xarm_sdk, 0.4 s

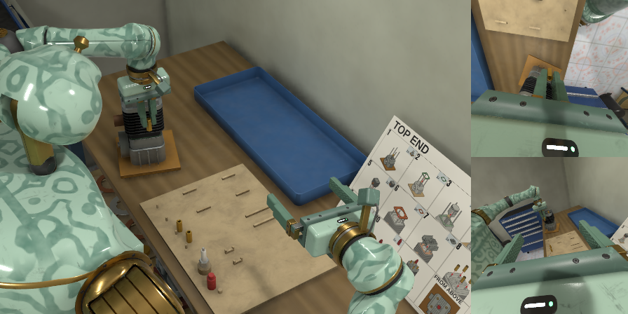R 423 -200 389, 24 97 -7, 97 -24 -9, 110. L 459 350 214, 0 -1 -100, -97 25 0, 12. Base. Camera -153 -722 1109, 49 60 -64, 77 -64 -1
right.set_servo_cartesian([423.3, -199.6, 388.9, -128.5, -83.6, 24.7])
right.set_gripper_position(850)
left.set_servo_cartesian([458.6, 350.2, 214.4, -179.9, -0.3, -104.5])
left.set_gripper_position(90)
base.move(0.0, 0.0, 0.0)

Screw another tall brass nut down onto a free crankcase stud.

right.set_servo_cartesian([423.4, -199.4, 388.9, -128.8, -83.6, 25.0])
left.set_servo_cartesian([481.0, 430.6, 264.1, -179.9, 0.0, -89.1])
left.set_gripper_position(1)
base.move(-0.3, -0.1, 0.0)
